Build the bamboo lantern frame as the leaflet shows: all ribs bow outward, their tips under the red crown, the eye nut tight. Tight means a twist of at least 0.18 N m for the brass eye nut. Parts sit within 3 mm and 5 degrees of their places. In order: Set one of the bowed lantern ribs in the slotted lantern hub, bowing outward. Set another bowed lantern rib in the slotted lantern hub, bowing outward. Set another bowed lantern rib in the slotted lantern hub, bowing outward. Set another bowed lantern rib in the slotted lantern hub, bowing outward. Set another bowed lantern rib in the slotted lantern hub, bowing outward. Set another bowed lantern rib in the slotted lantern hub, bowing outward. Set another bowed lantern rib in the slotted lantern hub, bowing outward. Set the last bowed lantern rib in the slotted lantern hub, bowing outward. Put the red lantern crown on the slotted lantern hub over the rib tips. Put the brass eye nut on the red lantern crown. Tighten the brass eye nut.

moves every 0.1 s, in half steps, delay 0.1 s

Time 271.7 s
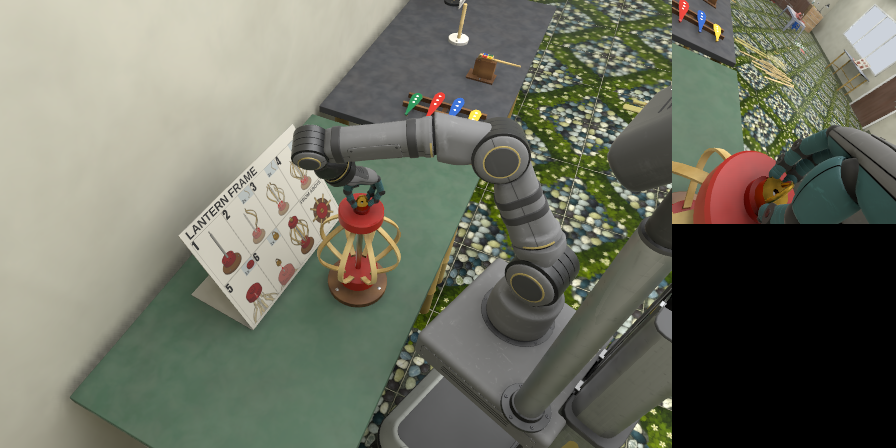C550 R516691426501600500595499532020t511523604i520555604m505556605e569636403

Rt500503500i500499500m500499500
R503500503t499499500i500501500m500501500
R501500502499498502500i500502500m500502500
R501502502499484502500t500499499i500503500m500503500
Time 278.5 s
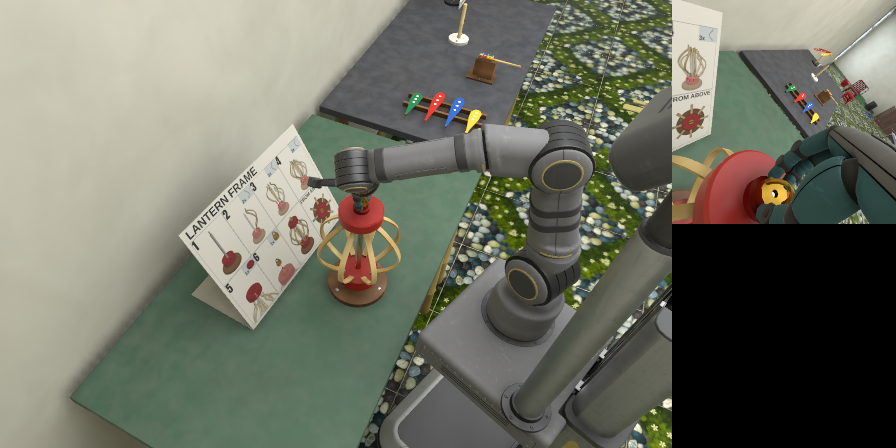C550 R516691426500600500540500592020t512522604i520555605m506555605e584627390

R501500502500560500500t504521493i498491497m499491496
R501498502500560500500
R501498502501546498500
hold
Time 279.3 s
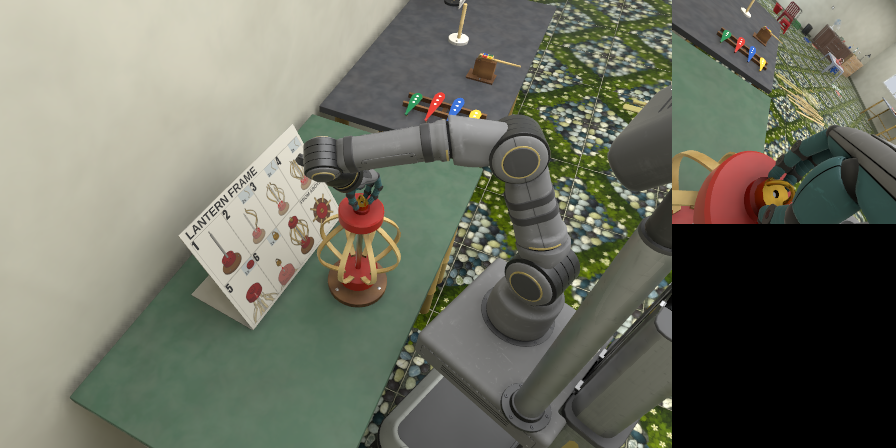C550 R516691426500600500579500561020t510522604i520555605m505555605e574632399

Rt503510498i499496499m500495499
R501498502498496499500t500499500i500501500m500500501
Rm500501500
R502498501500494500500t500499500i500502500m500502500
R502498501500494500500t500499500i500502500m500502499
R502496501500494500500t500497500i500503500m500503500
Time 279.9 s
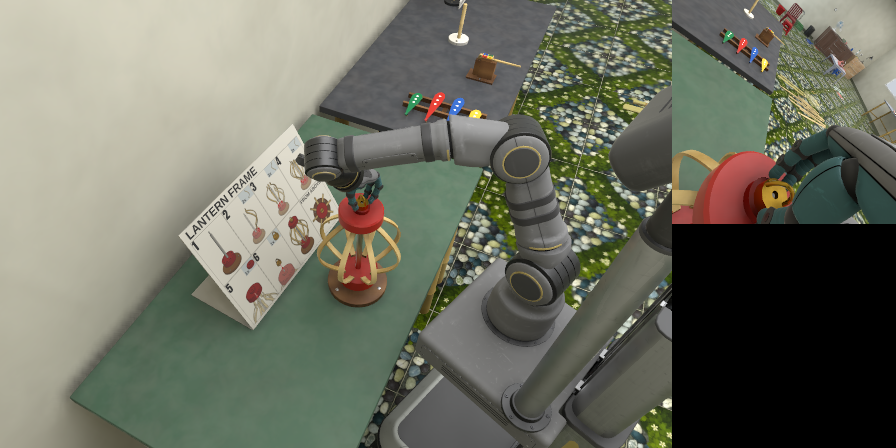C550 R516691426500600500578500563024t510520605i520556605m505557606e574632399

R501494502500494500500t501493500i500507500m500507500
R501490502t502495500m500506500
R499488502499488502500
R500486500499478502500
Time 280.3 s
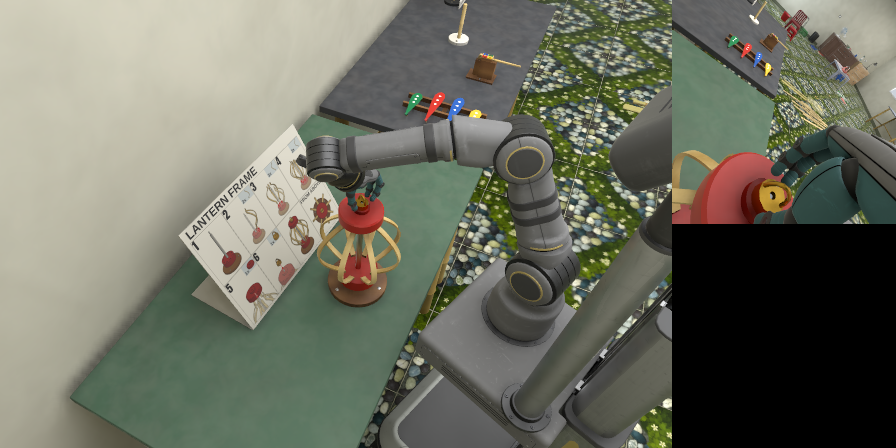C550 R516690426501600500575500566035t511515605i520562605m505563606e575631398

R500490500500452500500t501500500
R502494501500418500500
R501498502500392500500
R502498501500380500500
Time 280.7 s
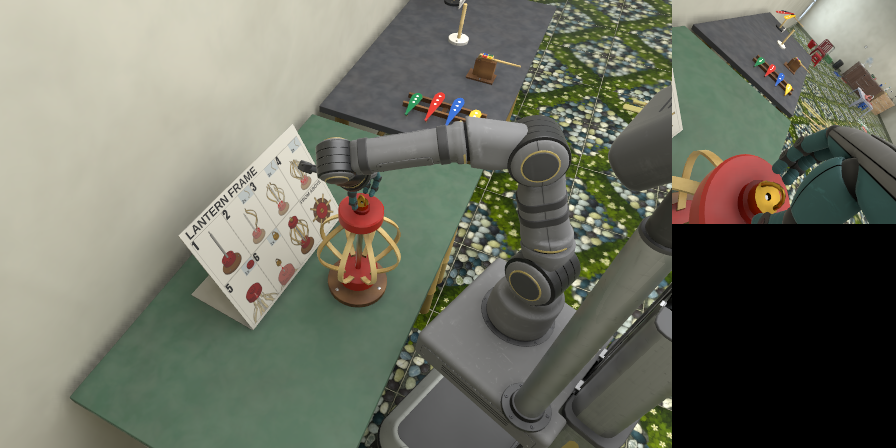C550 R516689426500600500554500584037t512514605i520564605m505564605e581628393

R502498501500378500500
R501498502499380502500
R501496504499406502500
R499496504501448502500
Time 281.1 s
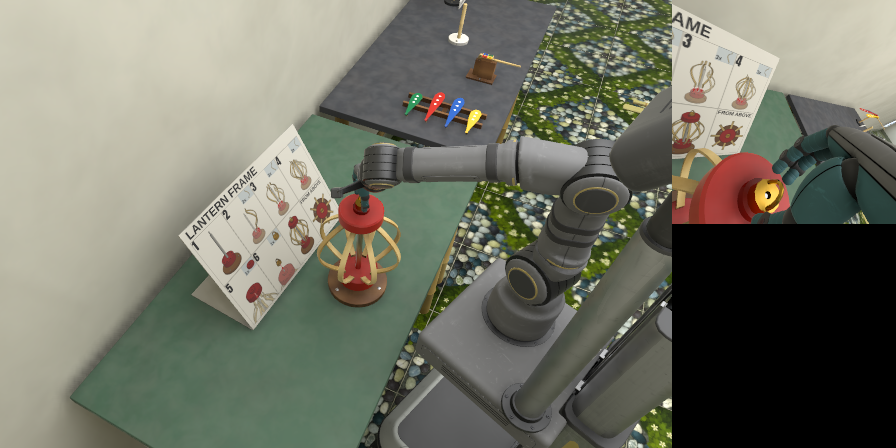C550 R516689425501600499480501598037t512514605i520564605m505564605e596625375

hold
hold
hold
R502500501
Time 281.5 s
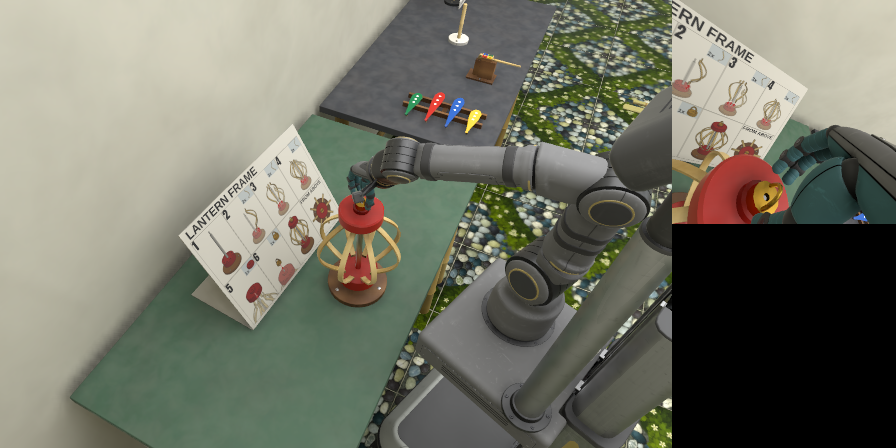C550 R516688426500600500458500591037t512514605i520564605m505564605e600626371

R504500493
R507500483
R507500481
R506500485
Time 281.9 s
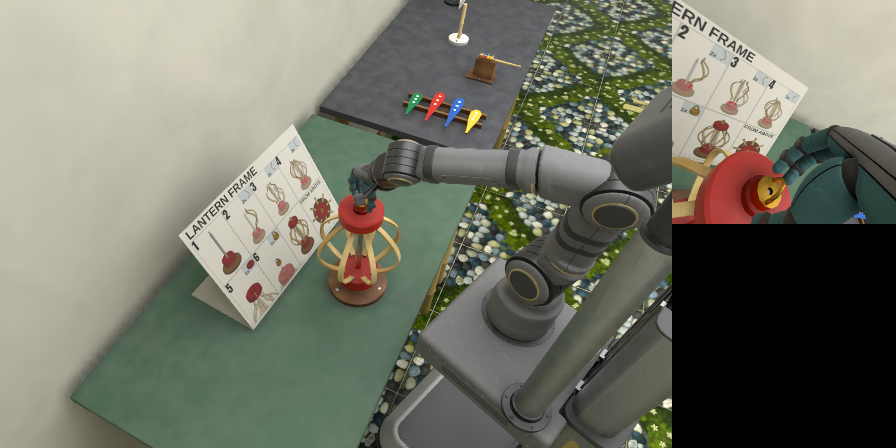C550 R517688424500600500458500591037t512514605i520564605m505564605e601626370

R505500491
R506500493498500499500
R507500498
R508500502
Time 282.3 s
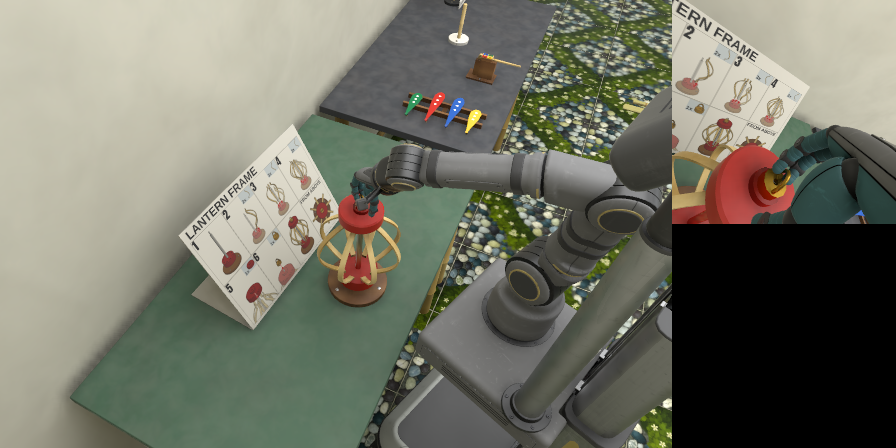C550 R518688421500600500458500591037t512514605i520564605m505564605e602626369

R509500506
R512500509
R514500510i499500500
R516500511
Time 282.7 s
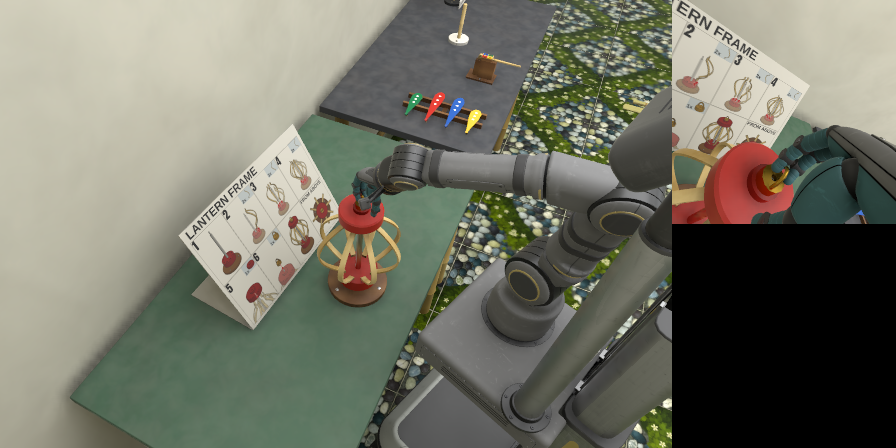C550 R519688422500600500458500591037t512514605i522564605m505564605e603627368

R518500511i497499500
R519500513i497499500
R519500513i496498500
R521500514i495498500
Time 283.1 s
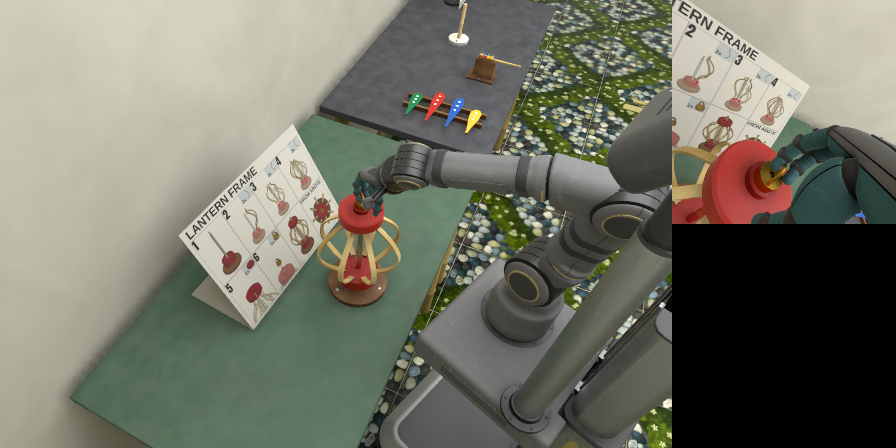C550 R520688422500600500456500590038t512514605i524565605m505564605e604627367

R521500514
Ri493497500
R519500513i492496499
Ri492495499
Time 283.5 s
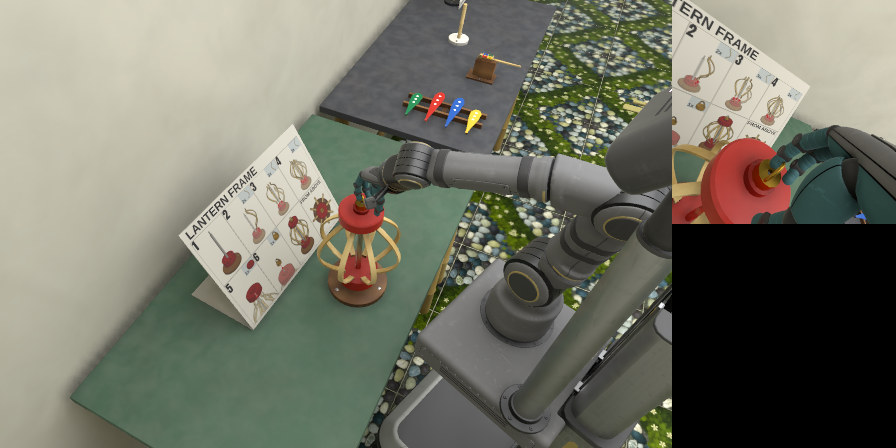C550 R520688422500600500455500590038t512514605i525567606m505564605e605627366

Ri491494499
Ri491493499
Ri490493499
Ri490492499
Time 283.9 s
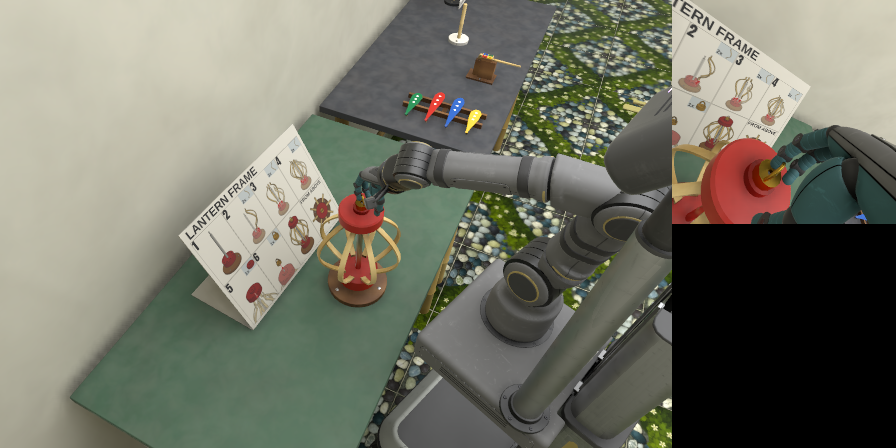C550 R520688422500600500455500589038t512514605i524567605m505564605e605627366

hold
Ri490491498
hold
R515500512i490490498
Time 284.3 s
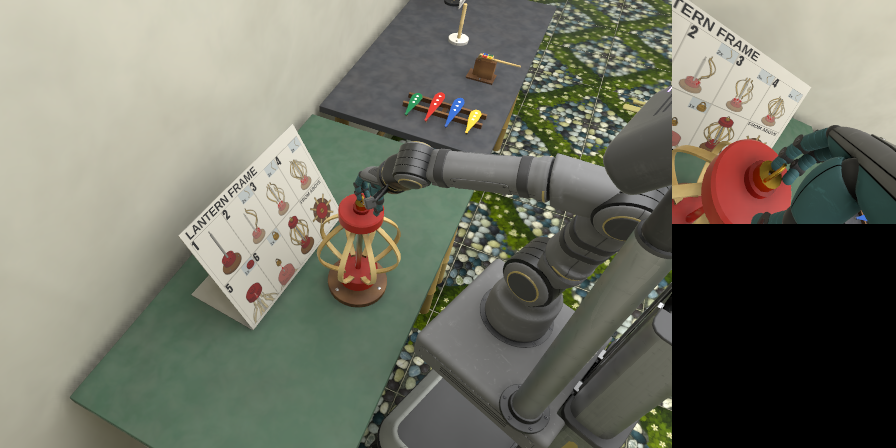C550 R520688422500600500455500589038t512514605i523566606m505564605e605627366

R510498509
R507498506i491490498
R505498504i492490498
R507498504
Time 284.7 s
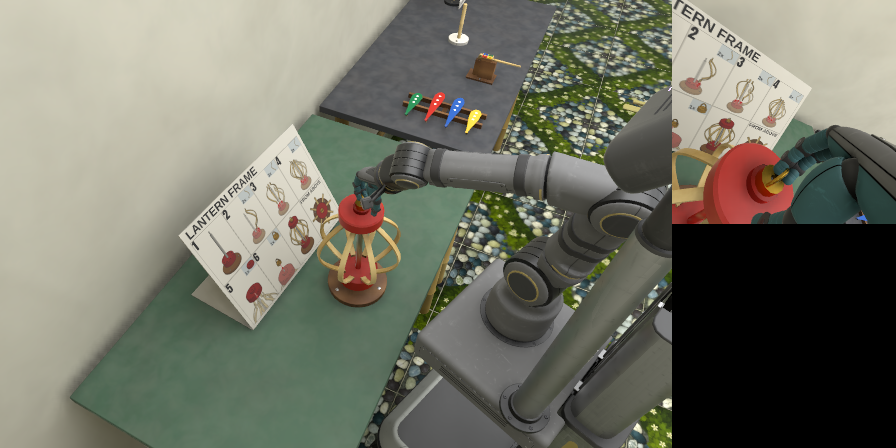C550 R519688422500600499455500589037t512514605i519565605m505564605e604627367

R509498505i495491498
R508498508m501500500
R509498513i497492498
R505498518
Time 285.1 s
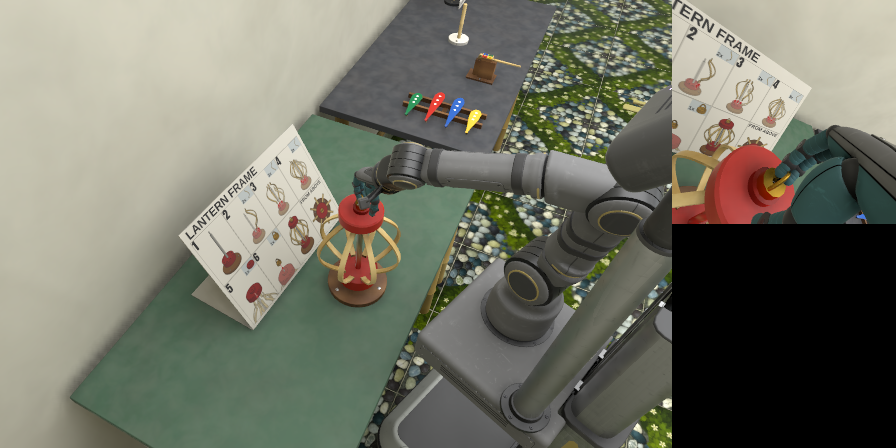C550 R518688422500600499456500590036t512514605i516562605m505563605e603627368

R504498522i498494499
R503498526i498497499m501503500
R504498524i498501500m501502500
R505498520i499505501
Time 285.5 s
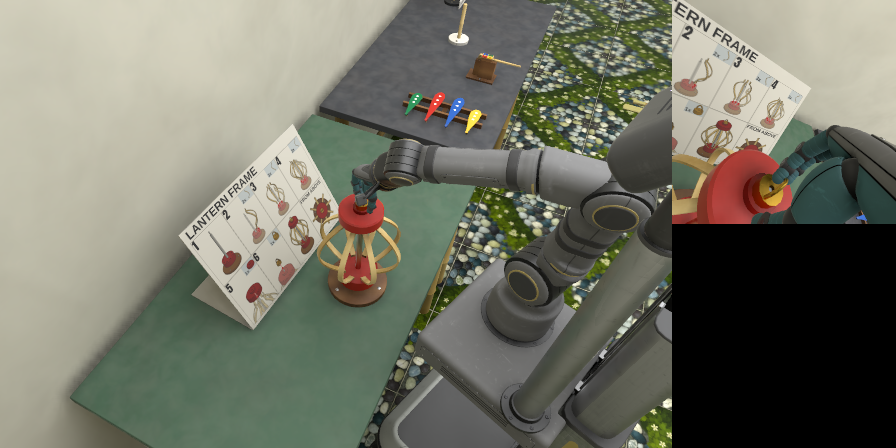C550 R517689424500600499457501590032t512514605i516554603m506564605e601626370

Ri499509502m500499500
Ri499511502
Ri502507501
Ri504504501
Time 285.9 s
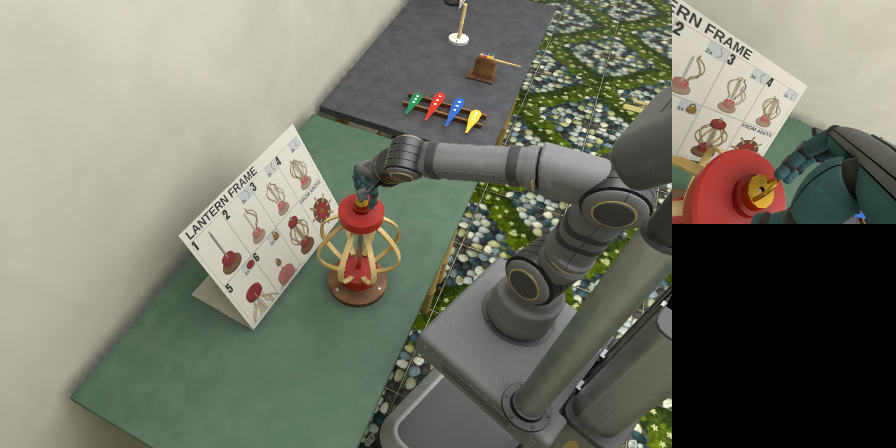C550 R518688426500600499458501591036t512514605i516561605m506565605e601626371

Ri504502500
hold
hold
hold
R499490502t500497500i500503500m500503500
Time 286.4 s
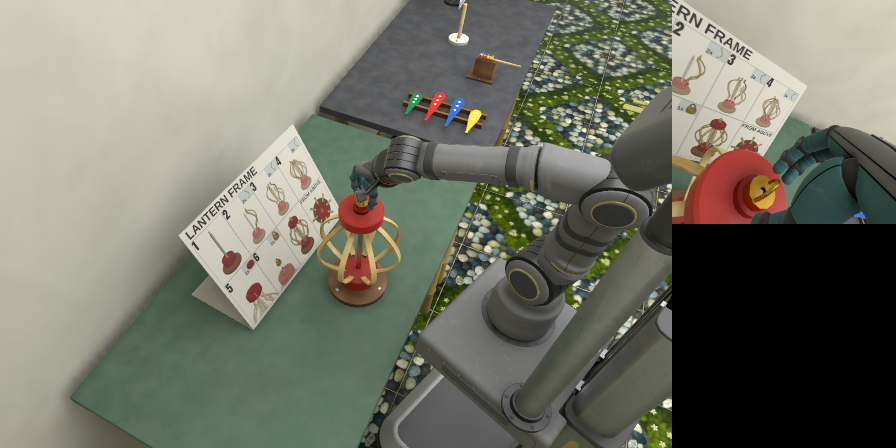C550 R518688426500600500458500591037t512514605i520564605m506564605e600626371

R499478502t500492500i500508500m500508500
R499464502
R499456504498498499500
R496456505489492495500
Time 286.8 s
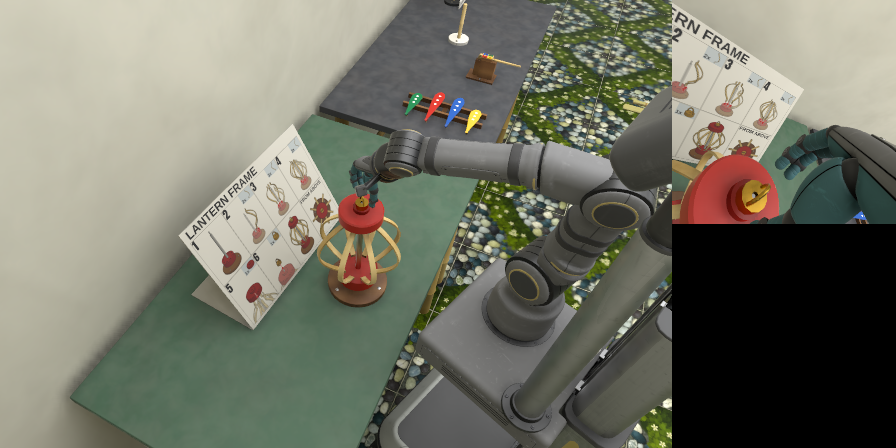C550 R517685426500600500458500591049t512509605i520570605m506570605e601626370

R490462508478486490500
R480468511469480485500
R468468512467480485500
R447466511467482483500
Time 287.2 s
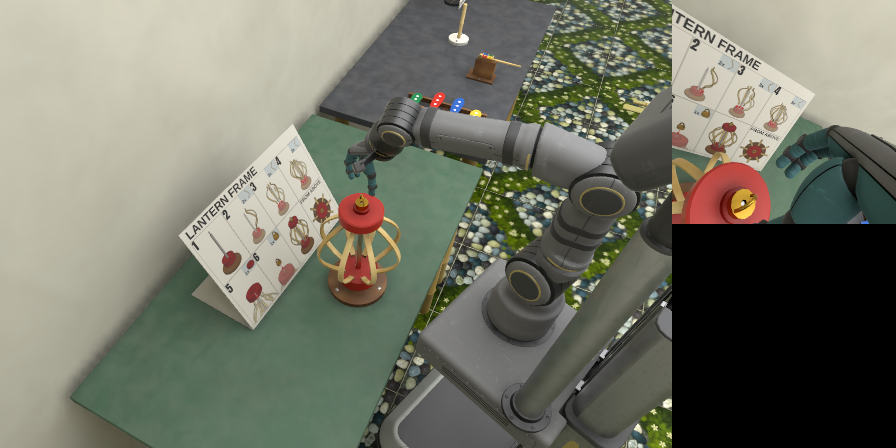C550 R515677427508599486450516585052t512507605i520572605m506572605e598625375

R429466508473486484500
R409470500483494487500
R399474491496502491500
R399480475512510495500
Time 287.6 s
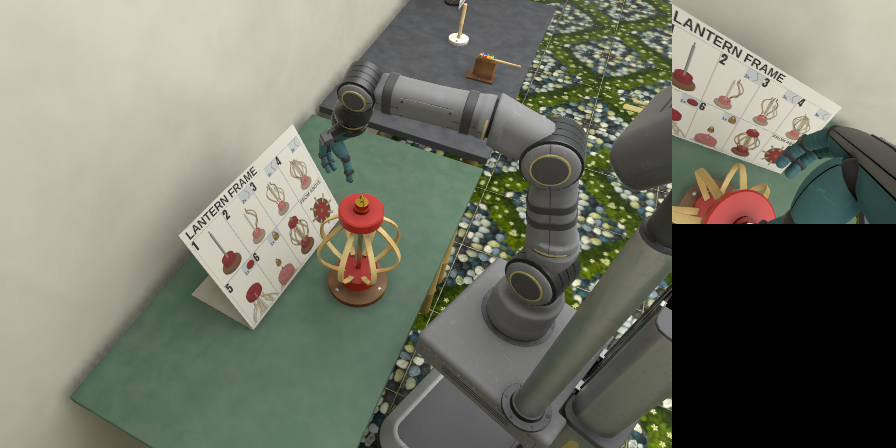C550 R504671427518594473447533578053t512507605i520572605m506572605e584627391

R410486463525516500500
R433490455534518505500
R455494453537518508500
R477494454539518510500
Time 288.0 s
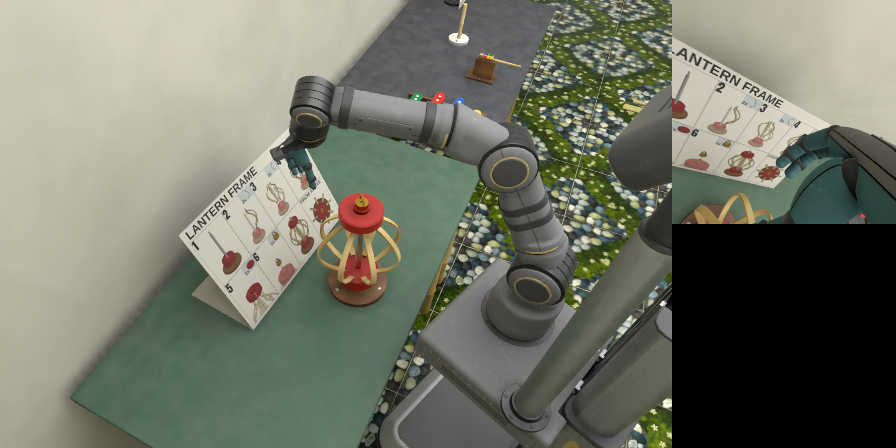C550 R486668420517597485455521587053t512507605i520572605m506572605e569633396

R489496456538516512500
R503494457538516512500
R513494458538514512500
R523492461538514512500
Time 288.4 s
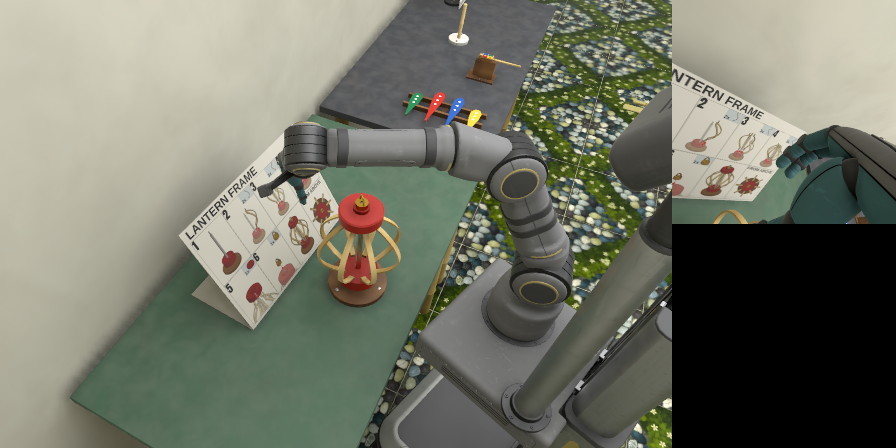C550 R484668413510599508464496593053t512507605i520572605m506572605e569632389

R530490465538512514500
R541488470537510516500
R554486475536508520500
R567482481533506523500
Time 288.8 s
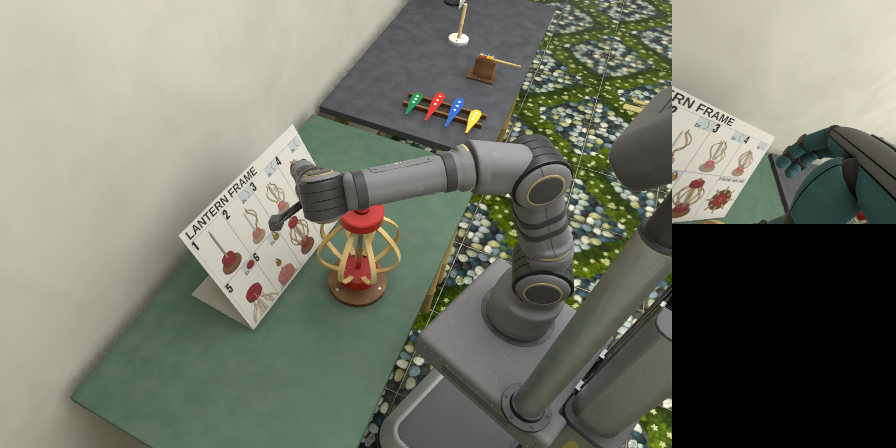C550 R489666407503596529472473592053t512507605i520572605m506572605e575629384

R577478490529502524500
R582476502519494528500
R580478511509486527500
R567482520497480526500
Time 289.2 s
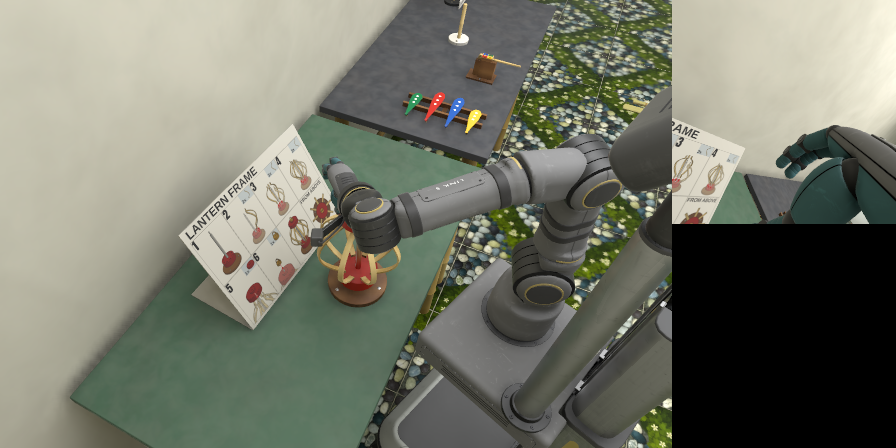C550 R503662405485587547479451585053t512507605i520572605m506572605e592625379

R550490522487476524500
R534498520482474520500
R521502514481476518500
R512504509482480512500
